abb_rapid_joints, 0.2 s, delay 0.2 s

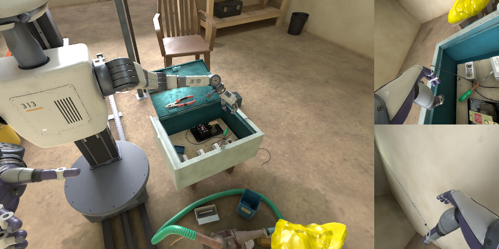R joints 132 21 -129 133 -8 -81 -154, 498 53 921, 46 89 1, 80 -43 41, 96, tips 15 -12 123, 21 106 124, 4 106 125, -13 107 122, -28 104 102. L joints -48 26 77 66 82 -51 -61, -23 784 403, -4 15 -99, -82 -57 -6, 30, tips 15 -25 124, 23 -70 125, 7 -70 125, -10 -40 66, -22 -39 59. Torso joints 351. Base. Camera 702 202 1200, -65 27 -71, 40 92 -2
T_ROB_R: MoveAbsJ [132.2,20.6,-128.5,133.3,-8.1,-80.5,-154.2], vmax, fine, tool0;
T_ROB_R: g_MoveTo 96.0;
T_ROB_R: Set_thumb [14.9,-12.0,123.1];
T_ROB_R: Set_index [21.1,105.6,124.2];
T_ROB_R: Set_middle [3.9,106.3,125.3];
T_ROB_R: Set_ring [-12.5,106.7,121.6];
T_ROB_R: Set_little [-28.1,104.4,102.2];
T_ROB_L: MoveAbsJ [-47.5,26.2,76.7,65.8,82.2,-50.7,-61.0], vmax, fine, tool0;
T_ROB_L: g_MoveTo 29.9;
T_ROB_L: Set_thumb [14.9,-24.8,124.4];
T_ROB_L: Set_index [23.4,-69.7,125.1];
T_ROB_L: Set_middle [6.6,-69.6,125.1];
T_ROB_L: Set_ring [-10.0,-40.2,65.9];
T_ROB_L: Set_little [-21.8,-39.5,59.1];
Set_torso [350.7];
Set_base [0.0,0.0,0.0];

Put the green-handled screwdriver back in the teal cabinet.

T_ROB_L: MoveAbsJ [-50.5,22.1,69.0,79.4,54.8,-42.8,-37.1], vmax, fine, tool0;
T_ROB_L: g_MoveTo 30.5;
T_ROB_L: Set_thumb [14.9,-24.0,124.4];
T_ROB_L: Set_index [23.4,-70.4,125.1];
T_ROB_L: Set_ring [-10.0,-40.2,66.4];
T_ROB_L: Set_little [-21.5,-39.5,59.2];
